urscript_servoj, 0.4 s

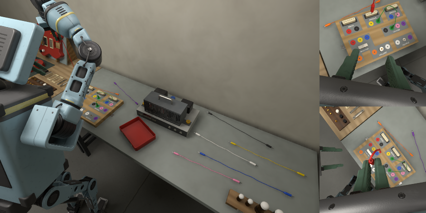R joints 137 10 -64 71 98 -104 24, 492 2 505, 29 29 -91, 71 -71 0, 9. L joints 142 57 -97 128 105 -61 19, 416 138 322, 34 -48 -81, -82 -58 0, 51. Torso joints 457. Base. Camera -287 -745 864, 70 16 -70, 21 -98 -1
servoj([2.3942, 0.1818, -1.1185, 1.2452, 1.7118, -1.8096, 0.4133]) # right
rq_move(234) # right
servoj([2.4802, 0.9971, -1.6922, 2.2360, 1.8306, -1.0643, 0.3284]) # left
rq_move(137) # left
set_torso([0.457])
set_base([0.000, 0.000, 0.0000])

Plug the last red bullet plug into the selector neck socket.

servoj([2.3924, 0.1827, -1.1188, 1.2483, 1.7117, -1.8084, 0.4150]) # right
rq_move(255) # right
servoj([2.3402, 0.7313, -1.7625, 2.0355, 1.6635, -0.9309, 0.3891]) # left
rq_move(162) # left
set_base([0.000, 0.000, -0.0002])
